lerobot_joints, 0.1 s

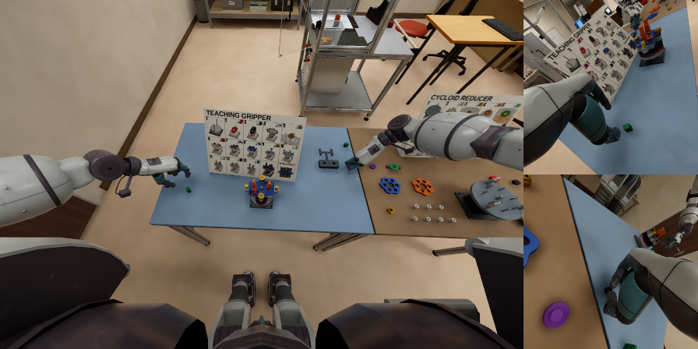R joints 77 60 -107 70 138 -66 -148, 582 -446 12, 25 21 -94, -61 79 1, 1, tips 24 41 133, 28 70 135, 9 54 90. L joints 32 84 -59 119 86 -24 -28, 443 345 106, 5 -6 -100, -62 78 -8, 29, tips 22 -25 153, 22 -94 155, 9 -54 93. Torso joints 565. Base. Head 0 60. Camera 99 0 748, 50 0 -87, 0 -100 0
{"right_j1.pos": 76.5, "right_j2.pos": 59.5, "right_j3.pos": -106.8, "right_j4.pos": 69.9, "right_j5.pos": 138.4, "right_j6.pos": -65.6, "right_j7.pos": -147.7, "right_grip.pos": 1, "right_thumb_x.pos": 24.2, "right_thumb_y.pos": 41.2, "right_thumb_z.pos": 133.3, "right_index_x.pos": 27.6, "right_index_y.pos": 70.1, "right_index_z.pos": 135.0, "right_middle_x.pos": 8.6, "right_middle_y.pos": 54.4, "right_middle_z.pos": 90.3, "left_j1.pos": 31.6, "left_j2.pos": 83.7, "left_j3.pos": -59.0, "left_j4.pos": 119.3, "left_j5.pos": 86.2, "left_j6.pos": -23.9, "left_j7.pos": -27.7, "left_grip.pos": 24, "left_thumb_x.pos": 21.5, "left_thumb_y.pos": -24.8, "left_thumb_z.pos": 153.2, "left_index_x.pos": 21.5, "left_index_y.pos": -93.6, "left_index_z.pos": 154.7, "left_middle_x.pos": 8.8, "left_middle_y.pos": -54.4, "left_middle_z.pos": 92.6, "t1.pos": 565.0, "forward.pos": 0.0, "left.pos": 0.0, "turn_left.pos": 0.0, "pan.pos": 0.0, "tilt.pos": 60.2}

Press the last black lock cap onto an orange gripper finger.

{"right_j1.pos": 79.7, "right_j2.pos": 62.6, "right_j3.pos": -106.3, "right_j4.pos": 75.3, "right_j5.pos": 136.5, "right_j6.pos": -65.8, "right_j7.pos": -143.3, "right_grip.pos": 0, "right_thumb_x.pos": 24.6, "right_thumb_y.pos": 46.2, "right_thumb_z.pos": 131.8, "right_index_x.pos": 27.6, "right_index_y.pos": 65.7, "right_index_z.pos": 133.5, "right_middle_x.pos": 8.6, "right_middle_y.pos": 54.4, "right_middle_z.pos": 86.5, "left_j1.pos": 31.6, "left_j2.pos": 83.9, "left_j3.pos": -59.0, "left_j4.pos": 119.5, "left_j5.pos": 86.3, "left_j6.pos": -23.8, "left_j7.pos": -27.7, "left_grip.pos": 15, "left_thumb_x.pos": 21.5, "left_thumb_y.pos": -31.0, "left_thumb_z.pos": 153.2, "left_index_x.pos": 22.6, "left_index_y.pos": -84.6, "left_index_z.pos": 154.7, "left_middle_x.pos": 8.8, "left_middle_y.pos": -54.4, "left_middle_z.pos": 92.2, "t1.pos": 564.8, "forward.pos": -0.1, "left.pos": 0.0, "turn_left.pos": 0.0, "pan.pos": -0.1, "tilt.pos": 60.2}
